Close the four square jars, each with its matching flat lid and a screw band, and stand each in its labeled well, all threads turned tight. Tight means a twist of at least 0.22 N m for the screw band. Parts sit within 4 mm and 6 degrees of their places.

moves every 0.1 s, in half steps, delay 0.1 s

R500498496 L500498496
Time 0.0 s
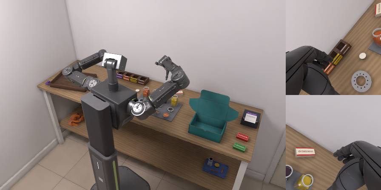C536 R551759665500600500566500575080t513490603i518589604m503590605r489590602l476588586e556709574 L440766703500600500434500425081t513510603i518411604m503410605r489410602l476412586e357749667

Lm500501500
Li498500500m500516499r500509501l500502501
Li497500500m500537488r500536496l502520506
L501498498i496500500m501546468r502553473l505545497
Li497500500m502534464r502543457l506551473
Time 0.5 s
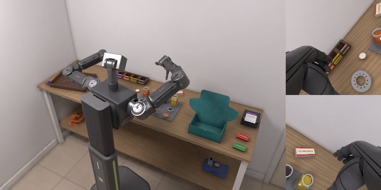C536 R551759665500600500566500575080t513490603i518589604m503590605r489590602l476588586e555709574 L440766703500600500434500425072t513510603i515411604m503440598r489436601l478426591e357749667

R501500498 Lm501514474r502519463l503531461
Lm501504489l502509469
Lm500501494l500500489
Lr500499496l501499496
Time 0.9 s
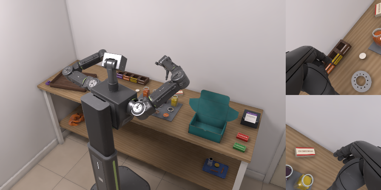C536 R551759665500600500566500575080t513490603i518589604m503590605r489590602l476588586e555709574 L440766703500600500434500425061t513511603i513411604m505463566r491467559l482468553e357749667

Lr500500498l500500498 B499500498
R500498496 B498502493
L500498496r500499499l500500499 B495504485
Lr500499499 B493505476
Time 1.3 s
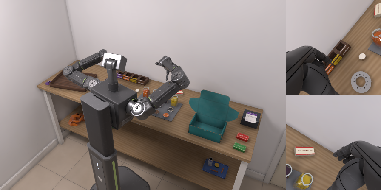C536 R551759664500600500567500574080t513490603i518589604m503590605r489590602l476588586e555709573 L441766703500600500433500426060t513511603i513411604m505464563r492467557l482468550e357749667

B490507468
B488509461
B486510454
B484512447
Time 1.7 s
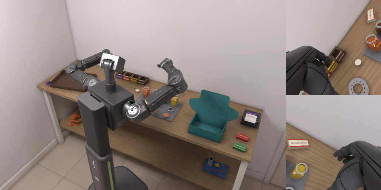C536 R555759652500600500574500567080t513490603i518589604m503590605r489590602l476588586e550709562 L449766702500600500426500433060t513511603i513411604m505464563r492466556l482467550e361749673

B482514440
B481515435
B480516430
B478517425
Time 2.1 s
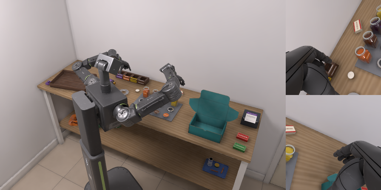C536 R558759630500600500585500553080t513490603i518589604m503590605r489590602l476588586e539709543 L463766697500600500415500447060t513511603i513411604m505464563r492466556l482467550e371749684

B476518421
B476519418
B475520416
B475521413
